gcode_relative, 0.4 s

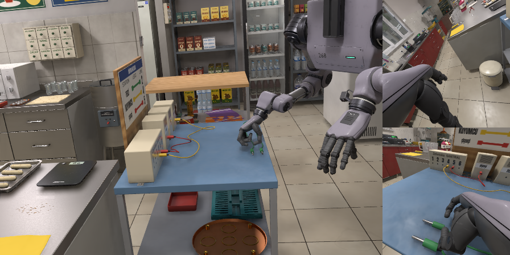R 256 -290 22, 21 42 -88, 84 -53 -6, 11, tips 16 28 108, 23 65 109, 5 44 74, -11 40 66, -27 38 59. L 412 290 186, 0 0 -100, -100 0 0, 96, tips 15 12 123, 26 -105 124, 5 -106 125, -16 -106 122, -40 -102 103. Base. Camera 1168 897 596, -45 -84 -30, -87 49 -9

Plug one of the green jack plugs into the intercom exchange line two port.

T1 G91 G1 X8.5 Y2.6 Z-15.9
